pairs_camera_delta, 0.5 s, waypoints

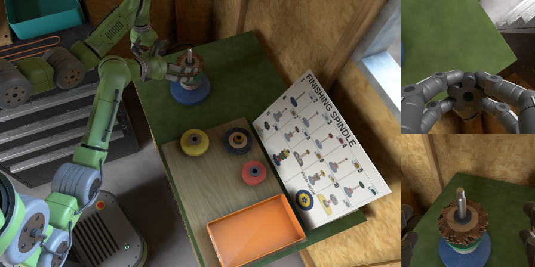R -72 -237 1054, 64 -29 71, 67 67 -32, 126, tips 18 -73 147, 18 72 146, -18 72 147, -18 -72 147. L -204 -300 1257, -2 44 90, -95 -29 12, 10, tips 18 13 145, 18 -13 146, -18 -22 147, -18 23 146. Base. Camera 1073, 2 -44 -90

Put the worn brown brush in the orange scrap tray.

R: position x=-4 y=-9 z=+5 rotation rx=+0.3 ry=-0.9 rz=-0.9 thumb thumb_x=+0 thumb_y=+0 thumb_z=+0 index index_x=+0 index_y=+0 index_z=+0 middle middle_x=+0 middle_y=+0 middle_z=+0 ring ring_x=+0 ring_y=+0 ring_z=+0 | L: position x=+0 y=+0 z=-1 grip=-10 thumb thumb_x=+0 thumb_y=-10 thumb_z=-4 index index_x=+1 index_y=+12 index_z=-5 middle middle_x=+1 middle_y=+30 middle_z=-14 ring ring_x=+1 ring_y=-28 ring_z=-13 | base forward=+0 left=+0 turn_left=+0.0
